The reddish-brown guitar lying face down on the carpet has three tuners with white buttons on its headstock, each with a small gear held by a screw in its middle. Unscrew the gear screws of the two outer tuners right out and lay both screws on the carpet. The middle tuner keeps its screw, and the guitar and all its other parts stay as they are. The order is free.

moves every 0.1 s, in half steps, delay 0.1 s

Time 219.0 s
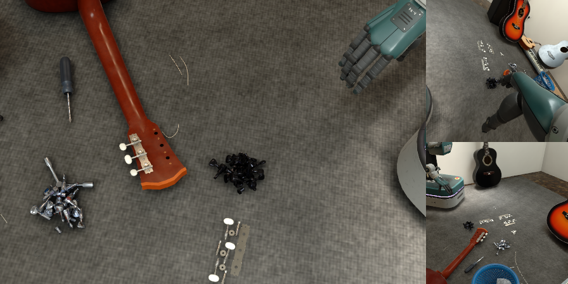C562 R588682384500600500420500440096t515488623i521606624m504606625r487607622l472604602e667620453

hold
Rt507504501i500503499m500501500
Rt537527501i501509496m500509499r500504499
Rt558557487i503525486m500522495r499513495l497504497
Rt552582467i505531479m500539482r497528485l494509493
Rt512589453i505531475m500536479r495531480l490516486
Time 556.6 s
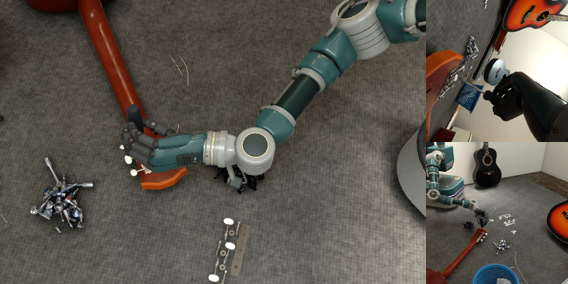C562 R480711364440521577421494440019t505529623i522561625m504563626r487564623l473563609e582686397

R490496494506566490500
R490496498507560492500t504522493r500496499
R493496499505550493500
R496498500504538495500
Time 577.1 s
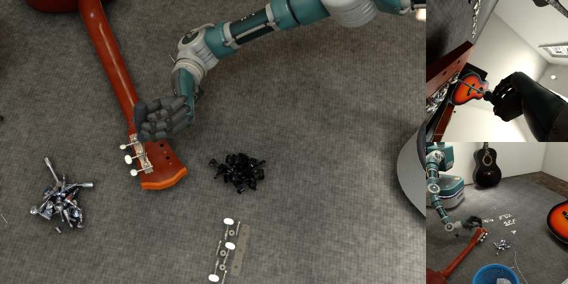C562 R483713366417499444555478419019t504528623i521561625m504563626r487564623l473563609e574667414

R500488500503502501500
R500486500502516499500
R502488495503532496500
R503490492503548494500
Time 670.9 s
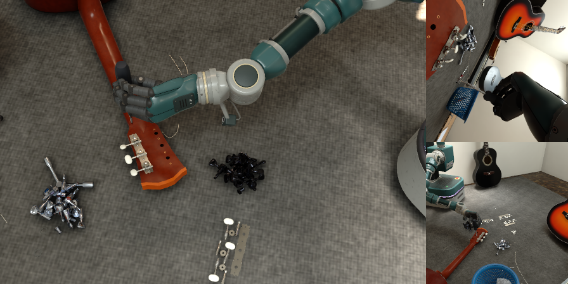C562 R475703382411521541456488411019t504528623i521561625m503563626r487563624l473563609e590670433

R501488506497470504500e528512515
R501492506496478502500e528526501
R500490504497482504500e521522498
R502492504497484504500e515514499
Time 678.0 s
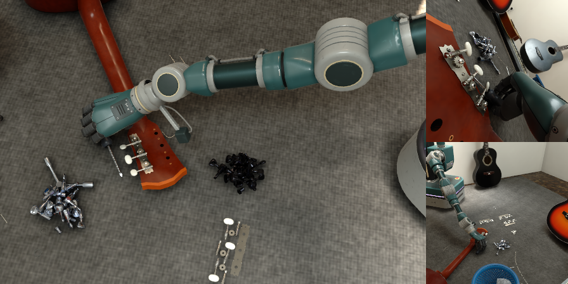C562 R459747382462591517419476446020t507527624i521562626m504563626r487561623l472565609e569672384

R502496499t500499500i500501500m500501500r500501500
Rt500499500i500502500r500502500l500502500
Rt500498500i500502500m500502500r500502500l500503500
Rt500497500i500502500m500503500r500502500l500504500
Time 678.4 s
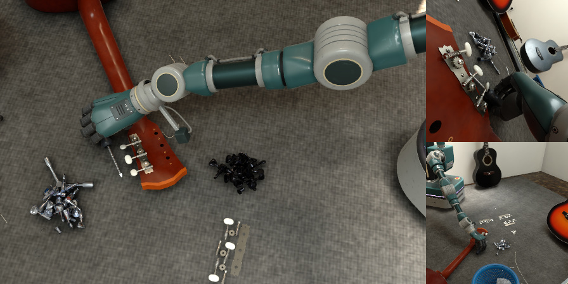C562 R458747382462591517419477446023t507526624i521563626m504564627r487563623l472566609e568672384

Rt502494500i500506500m500507499r500506499l500506500
Rt505489500i500510500m500510499r501509499l500509500
Rt508488500m500508499r501510499
Rt509489501m500504500
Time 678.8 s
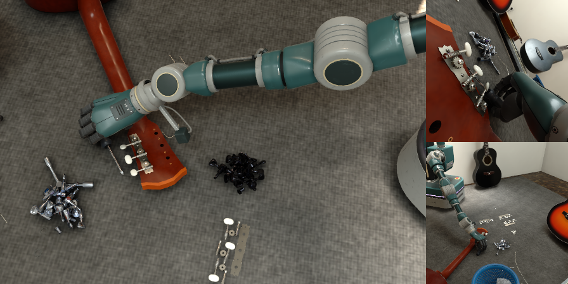C562 R458747382462591517419476446035t509522623i522571626m504573626r487570622l472574609e568672384

Rt510491501
Rt509493501
Rt509493501
Rt509494501
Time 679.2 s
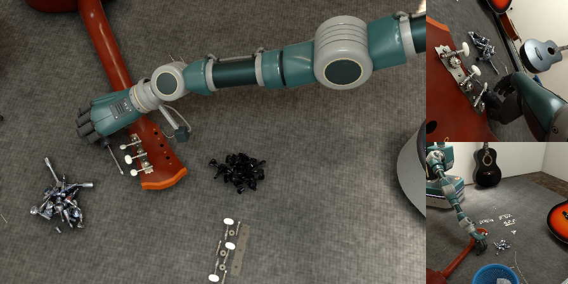C562 R458746382462591518419476446042t513518624i522574626m504575626r488575622l472576609e568672384

R507502496
R507502496
R507500496t508495501
R505498497
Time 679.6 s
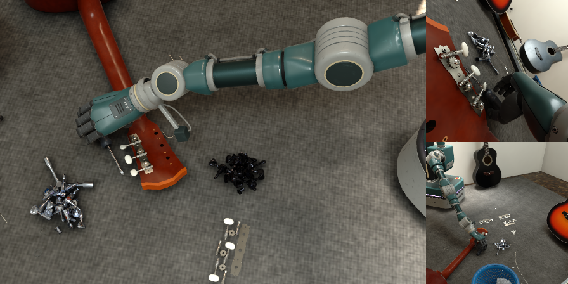C562 R458746382462591518419476446043t516516624i522574626m504575626r488575622l472576609e569673384

R505494497
R505486497t505497500
R505476497t502499500
R505458497t497502500
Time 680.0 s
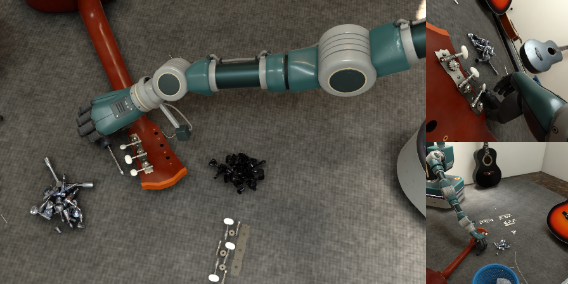C562 R459743382462591517419477446046t522513625i522574626m504575626r488575622l472576609e573678383

R508446498t494506500e527534488
R511438499
R512438498t496504500
R512442498
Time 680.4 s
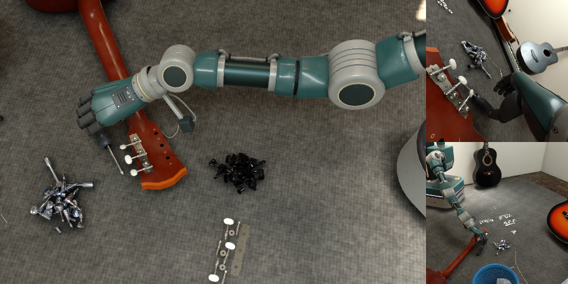C562 R461732381462591517419476446041t516519625i522574626m504575626r488575622l472576609e578685381

R511450499
R508462498
R506474499
hold
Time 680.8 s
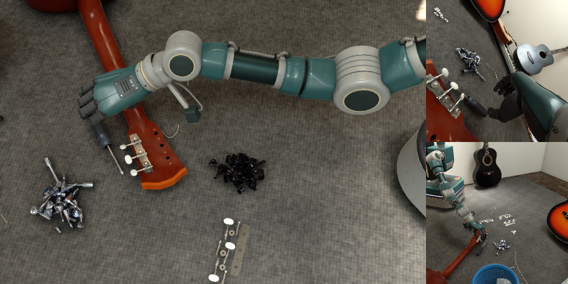C562 R463724381462591517419477446040t515519625i522574626m504575626r488575622l472576609e581687381

hold
hold
R500496500t500499500i499501500m500499499
Rt500493501i498509501m500490495r500494498l501499500
Rt500482501i496520501m501477479r500480487l503486497
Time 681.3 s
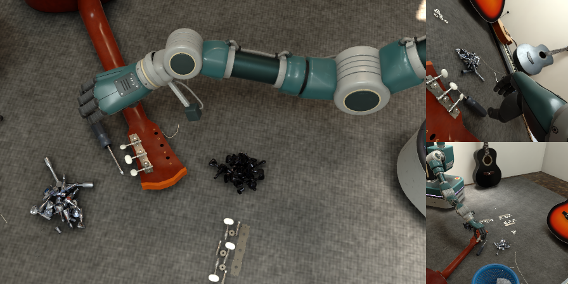C562 R463723381462591517419477446042t515518625i521576626m504572624r488574621l472576609e581687381

Rt500473499i495527499m502471461r502465463l505469484
Rt500475497i495522496m502480456r502471454l506464462
Ri497512497m501492471r502486462l504478458
Rr501498482l502493468
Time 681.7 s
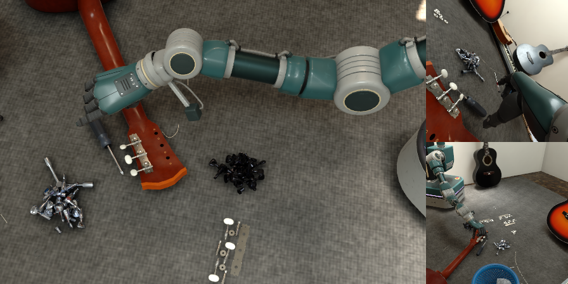C562 R463723381462591517419477446069t515490624i515604624m506544578r490539575l479539574e581687381

Rm500500496l500500486
Rr500501495l500500495
R502498499497500499500t500510502i500495502
R503498501496500497500t500516502i500490502
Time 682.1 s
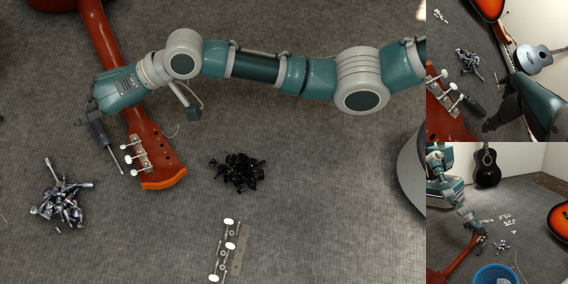C562 R463723381462591517419476446070t515489623i515605624m506544574r490540567l479539560e581687381

R504498500494502494500t500515499i500489501
R509498500493502490500t500511495i500488497
R511500499491504487500t500509489i500490492
R513500500487504484500t501511484i500488486
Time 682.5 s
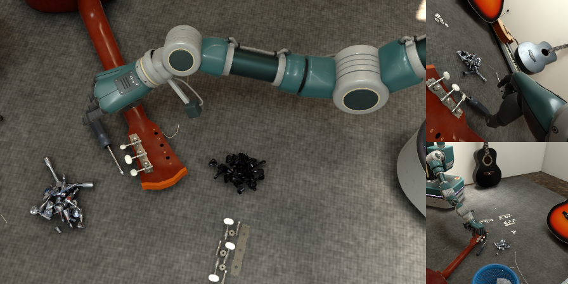C562 R465724381469594513417479449043t515508620i515588622m506544574r490540566l479539560e580686381

R515500499486504482500t501509487i501489485
R515500499485504481500t501511492i501489490
R513500500485504481500t501510497i502490496
R514500501486504482500t501510499i501491499
